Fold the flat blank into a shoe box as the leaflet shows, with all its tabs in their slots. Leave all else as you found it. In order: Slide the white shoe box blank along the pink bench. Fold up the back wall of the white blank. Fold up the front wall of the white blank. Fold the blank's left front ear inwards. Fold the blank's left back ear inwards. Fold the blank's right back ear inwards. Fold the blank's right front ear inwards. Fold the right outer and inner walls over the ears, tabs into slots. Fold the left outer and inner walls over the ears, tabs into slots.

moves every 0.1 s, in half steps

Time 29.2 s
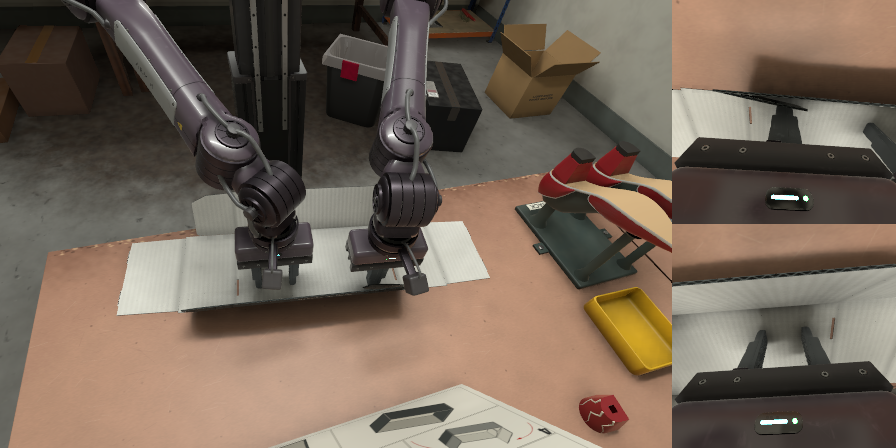C550 R489638330500600500402500481045e428547386 L531635331500600504402501482000e535547413

hold
hold
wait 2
L511490522
L521482543500502502500
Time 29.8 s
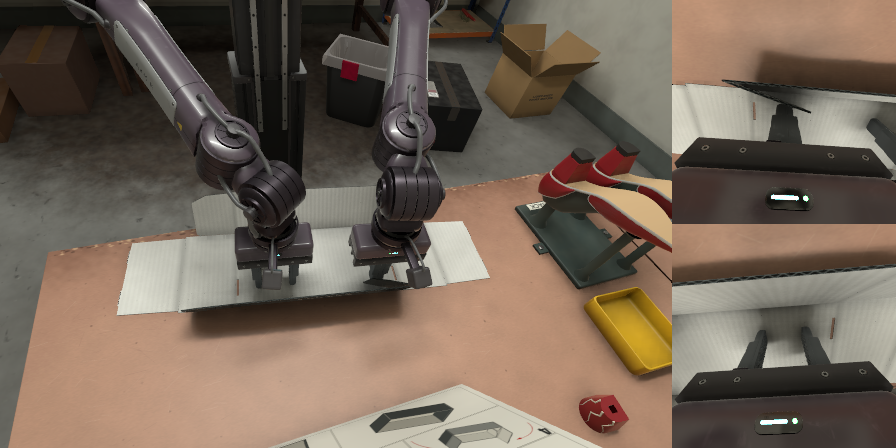C550 R489638330500600500402500481045e428547386 L533633334500600504402500482000e535547415

L525488543506508504500
L525496529512512504500
L525498519514514502500
L526498517514516502500
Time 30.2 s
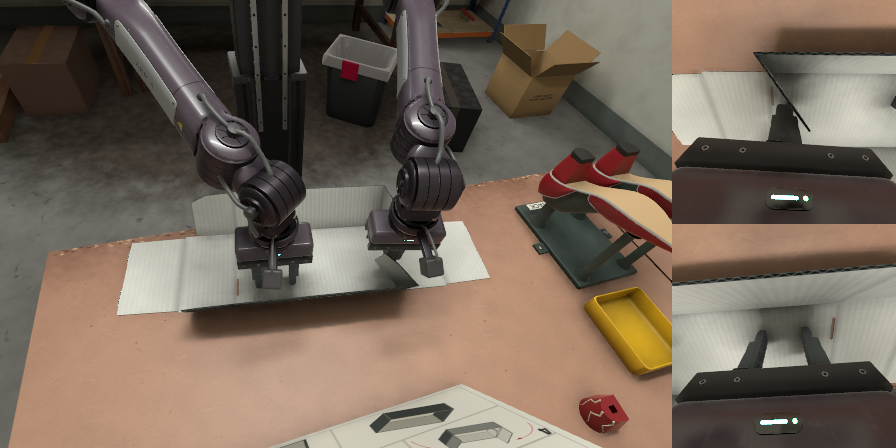C550 R489638330500600500402500481045e428547385 L539632341498599512400499492000e537547419

L528500515514516504500
L530502509516516506500
L530504507516516506500
R496512504500498500460 L528502507512516506500
